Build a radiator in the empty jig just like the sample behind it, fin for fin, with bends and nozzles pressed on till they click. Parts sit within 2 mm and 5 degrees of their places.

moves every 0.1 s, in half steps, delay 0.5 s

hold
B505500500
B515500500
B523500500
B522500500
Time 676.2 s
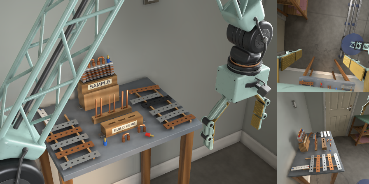C532 R572675474500600500414500449176e514495437

B512500500
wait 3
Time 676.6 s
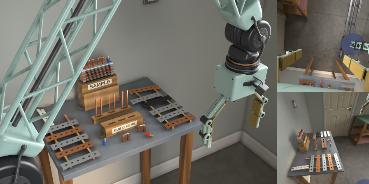C532 R569675478500600500414500449176e511495441

hold
hold
R491494513500496500460
R480490529500490500460
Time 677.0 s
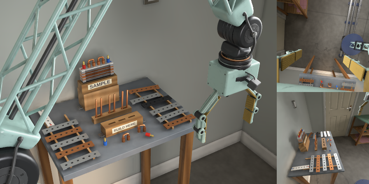C532 R568675481500600500414500449176e509495444

R462494556500484500460
R449504578500478502460
R440510591500472502460
R440510591500470502460
R438512591502468501460
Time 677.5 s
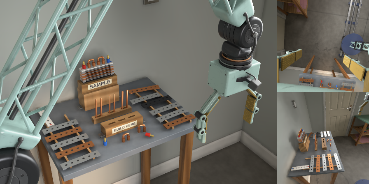C532 R567675483500600500415500447176e508495445

R438516591503466503460
R440516591503466503460
R440516593505466503460
R438516591505466503460
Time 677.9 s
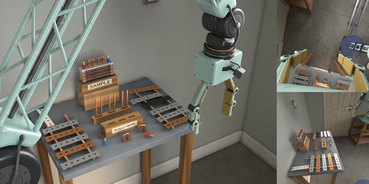C532 R555675500500600499426499433126e501496457

R440516591503464505469
R440518591503464505500
R440520591505464503500
R437518589505464503500
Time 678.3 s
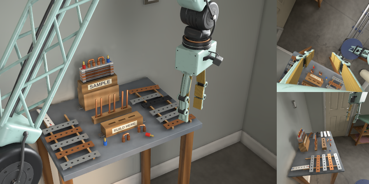C532 R542679519499600498445498417068e495500470

R440520591505464503500
R442520592505464505500
R440520591503464505500
R440520591505464503500
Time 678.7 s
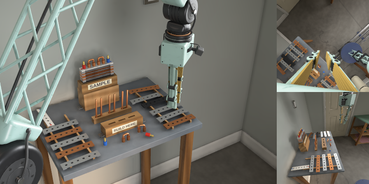C532 R529682539498600498469497405030e489505483

R438524591505464503500
R439522589505466503500
R442522590505468503500
R440522591505468503500
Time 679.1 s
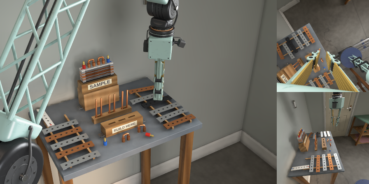C532 R515686558497600497496497400030e482512495

R440524591505470503500
R441528588505472503500
R446528583505474503500
R460526563505480503500
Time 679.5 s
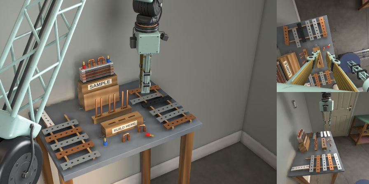C532 R502691578497600496522497403030e475521508

R474524539505488503500
R490516517
R499510504
R502506500
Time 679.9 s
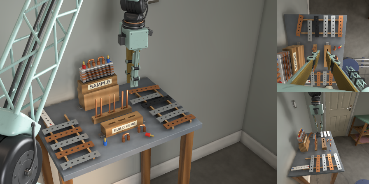C532 R489696597496600496544498410030e467532520

hold
hold
hold
R500516502
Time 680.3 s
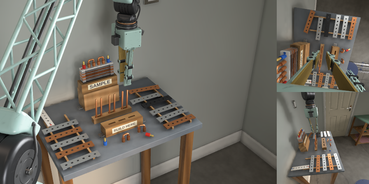C532 R484701604495600496550499414030e465537523

R499534504
R499550506
R497556505
R498554500
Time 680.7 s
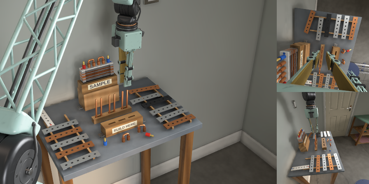C532 R484701604495600497550500414030e466537523

R498544499
R498528499
R498514500
R500506500
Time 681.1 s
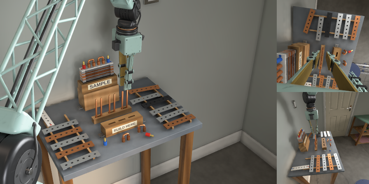C532 R484709605495600497550500414030e467543527

hold
hold
R500500500500500500470
hold
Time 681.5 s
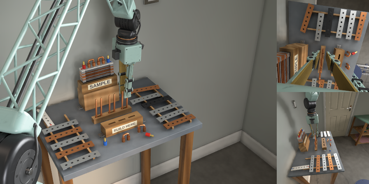C532 R484717605495600497550500414030e467547530

R500500500
hold
hold
hold
R500496500
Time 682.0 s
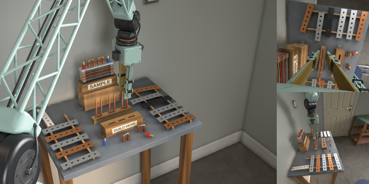C532 R484718605495600497550500414030e467547530

R500482500
R500466500
R501448498
R503440489
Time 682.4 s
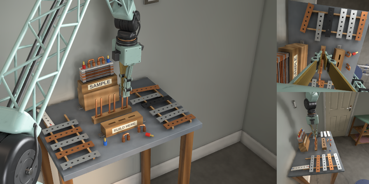C532 R484718605495600497550500414007e467547530

R512444458500500498500
R524454428501500496500
R531466408501500496500
R533480406499498496500
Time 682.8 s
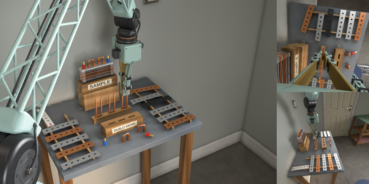C532 R484713605495600498550501414007e466542527

R524502428
R514516457
R506520484
R501514496
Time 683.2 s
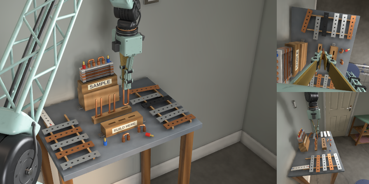C532 R487702594497600500550502414007e468528516

R500506500500500498500
hold
hold
hold
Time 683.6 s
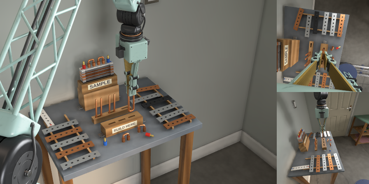C532 R492702581498600500551501414007e470525512

R500508500
R500518500
R500526502
R500528500
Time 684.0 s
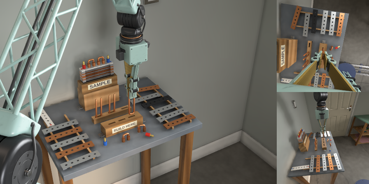C532 R492703581499600500551500414007e470525513

R500534500
R500538500
R500534500
R502524500
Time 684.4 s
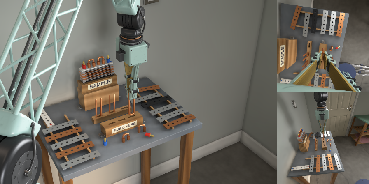C532 R492706581499600499551500414007e471528515

R500510500
hold
hold
R502500500500502498517
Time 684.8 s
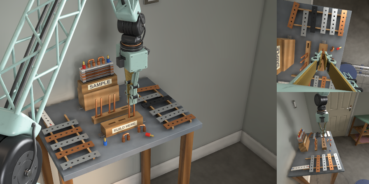C532 R492714581499600499551500414007e472533518

hold
hold
R500500500
R498498500
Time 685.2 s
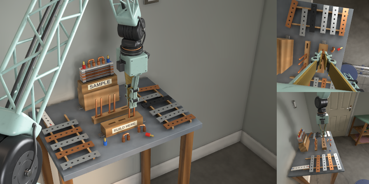C532 R492716581499600499551500414007e472533519

R500486500
R500472500
R499454502
R493442506500500502506
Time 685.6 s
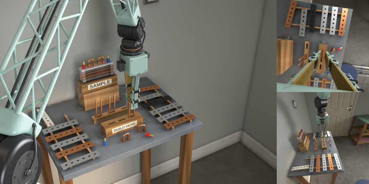C532 R492716581499600499550500414024e472533519

R474442519499500502500
R453448536499500502500
R434468551497498503500
R427484555497498505500
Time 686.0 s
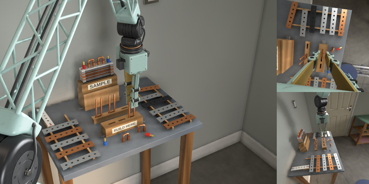C532 R492711581500600499550500414024e471529516

R431510554497500505500
R441528545
R465536527499500504500
R485532508
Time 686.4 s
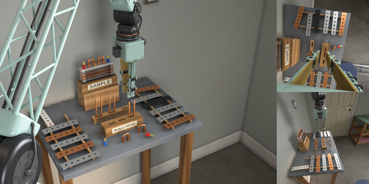C532 R485700586498600499550500414030e464525515

R498522500
R500512500
R500504500
hold
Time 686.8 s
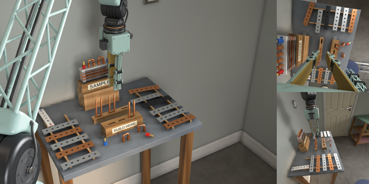C532 R471702597497600496551499414030e457532522

hold
hold
R500512500
R500526498
